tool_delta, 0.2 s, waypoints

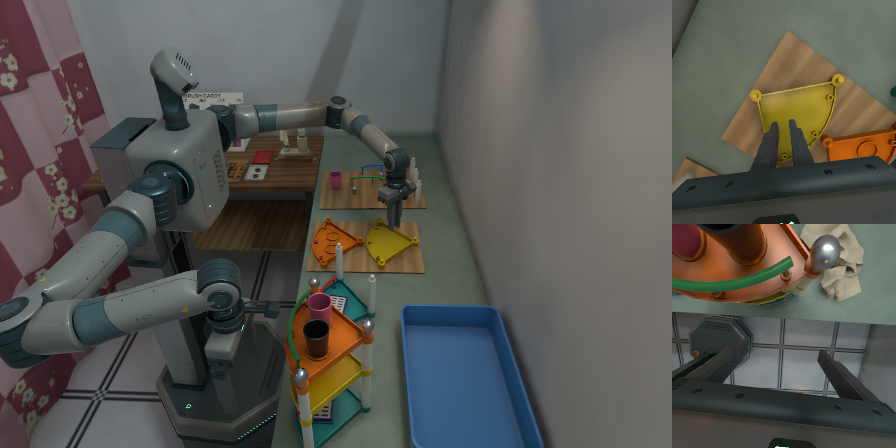R -212 775 546, 0 100 0, -14 0 -99, 128. L 189 939 1288, 2 100 -4, -77 -1 -64, 19. Base. Camera 1031, -1 59 81, 100 2 0

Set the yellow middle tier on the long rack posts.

R500500500500500500500 L480450531502496496501 B500500500
